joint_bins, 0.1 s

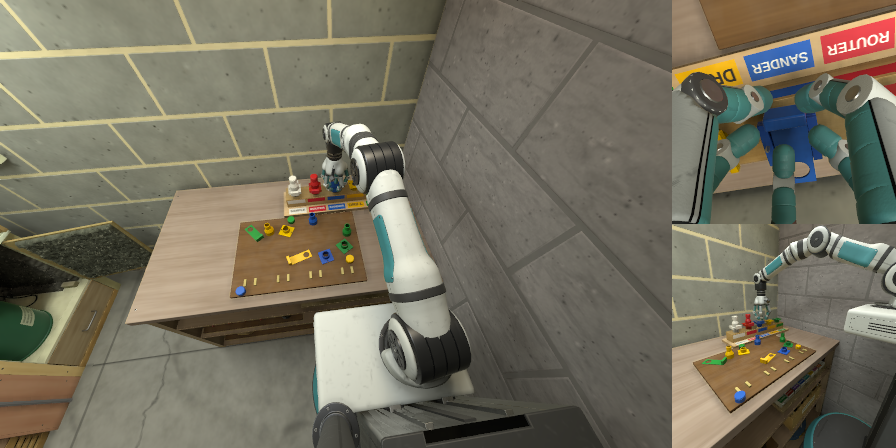R joints -8 59 57 0 67 -15, 743 93 153, -7 -1 -100, 92 39 -6, 38, tips 0 -27 146, 25 -9 146, 16 22 146, -16 22 147, -25 -9 146. Torso joints 760. Base. Head -7 54. Camera 17 178 876, 58 -7 -81, -12 -99 0

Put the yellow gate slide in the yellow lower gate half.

123 118 147 129 119 141 62 128 128 128 128 128 128 128 128 128 128 128 128 128 128 128 128 128 128 128 128 128
